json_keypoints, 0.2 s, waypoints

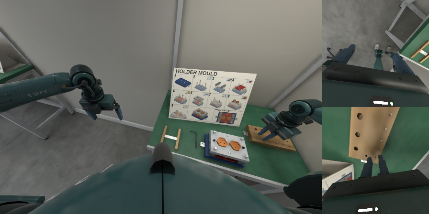R 367 -509 62, 0 1 -100, -97 -25 0, 19. L 400 248 161, 0 0 -100, 0 -100 0, 110. Base. Camera 108 1 555, 67 1 -74, 1 -100 0
{"right": {"points": [367.3, -509.6, 181.8, 386.2, -503.8, 61.8, 348.5, -513.6, 61.7]}, "left": {"points": [400.0, 247.6, 280.6, 400.0, 182.6, 160.6, 400.0, 312.6, 160.6]}, "base": [0.0, 0.0, 0.000]}

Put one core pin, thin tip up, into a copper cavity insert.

{"right": {"points": [367.3, -508.2, 181.8, 386.2, -502.4, 61.8, 348.5, -512.2, 61.8]}, "left": {"points": [399.9, 247.5, 280.8, 399.9, 182.5, 160.8, 399.9, 312.5, 160.8]}, "base": [0.0, 0.1, 0.000]}
